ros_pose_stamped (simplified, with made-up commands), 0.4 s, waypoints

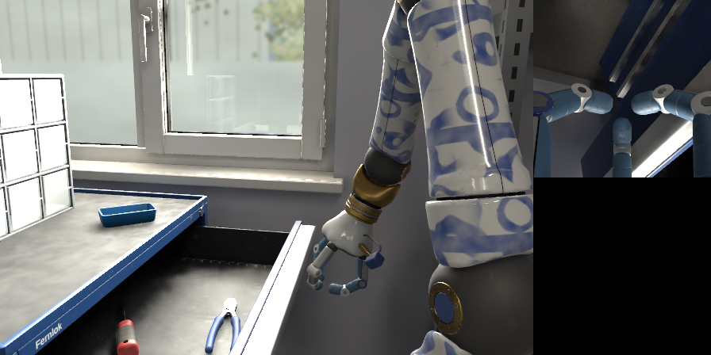R -39 -366 72, 29 -28 -92, 65 -65 40, 20, tips 0 -18 133, 15 9 132, -16 9 133. Camera 472 234 440, -53 -82 -21, -84 55 1
pose: {position: {x: -0.0391, y: -0.3662, z: 0.0717}, orientation: {x: 0.904, y: 0.376, z: 0.083, w: 0.188}}
gripper: {position: 0.0202}
thumb: {thumb_x: 0.0000, thumb_y: -0.0183, thumb_z: 0.1329}
index: {index_x: 0.0152, index_y: 0.0094, index_z: 0.1324}
middle: {middle_x: -0.0157, middle_y: 0.0091, middle_z: 0.1326}

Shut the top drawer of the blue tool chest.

pose: {position: {x: -0.0020, y: -0.4026, z: 0.0690}, orientation: {x: 0.903, y: 0.375, z: 0.084, w: 0.191}}
gripper: {position: 0.0198}
thumb: {thumb_x: 0.0000, thumb_y: -0.0185, thumb_z: 0.1329}
index: {index_x: 0.0153, index_y: 0.0095, index_z: 0.1323}
middle: {middle_x: -0.0151, middle_y: 0.0085, middle_z: 0.1328}
